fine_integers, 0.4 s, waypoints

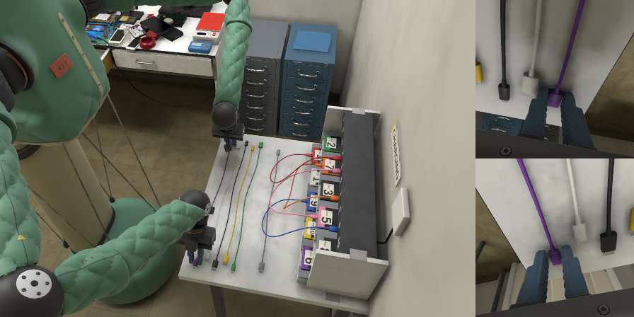R 570 -305 15, 0 -31 -95, 100 2 0, 17. L 558 185 15, -1 31 -95, -100 -3 0, 16. Base. Camera 842 -772 1080, -17 63 -76, 97 23 -3
56985,-30479,1452,20357,20681,-3231,1661,55817,18506,1453,-20781,20243,3332,1634,0,0,0

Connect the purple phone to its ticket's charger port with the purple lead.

56983,-30367,1794,20267,20759,-3185,0,55810,18395,1831,-20699,20344,3276,0,25,-59,-1
